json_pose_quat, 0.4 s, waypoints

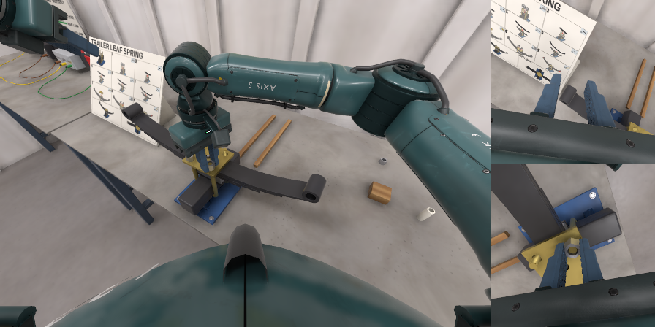R 401 83 157, 0 0 -100, -72 69 0, 18. L 543 334 351, 74 -14 -66, -18 -98 0, 32. Base. Head 0 48. Camera 108 0 481, 67 0 -74, 0 -100 0
{"right": {"position": [0.401, 0.083, 0.157], "rotation": [0.001, 0.392, -0.920, -0.001], "gripper": 0.018}, "left": {"position": [0.543, 0.334, 0.351], "rotation": [0.039, 0.906, -0.084, 0.413], "gripper": 0.032}, "base": [0.000, 0.000, 0.000], "head": [-0.001, 0.839]}

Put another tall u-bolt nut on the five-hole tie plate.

{"right": {"position": [0.402, 0.083, 0.156], "rotation": [0.000, -0.050, -0.999, -0.001], "gripper": 0.000}, "left": {"position": [0.544, 0.335, 0.351]}, "head": [-0.002, 0.836]}
